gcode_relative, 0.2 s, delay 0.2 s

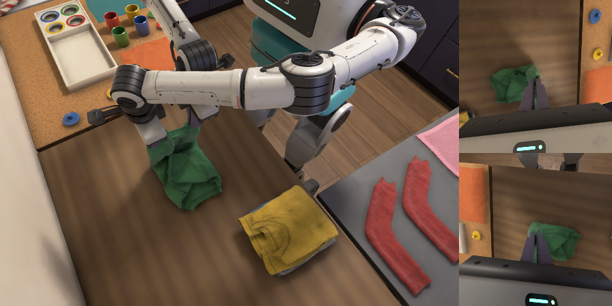R 430 -9 154, -1 -22 -97, 17 96 -22, 7. L 546 -30 154, -7 -21 -98, -17 -96 22, 6. Base. Camera 681 425 808, -34 -39 -86, -75 66 -1

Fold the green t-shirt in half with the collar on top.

T1 G91 G1 X3.8 Y16.0 Z-11.0 A-0.5 B0.0 C0.3 S7.7
T2 G91 G1 X3.9 Y17.3 Z-10.6 A-0.2 B0.2 C0.2 S4.4
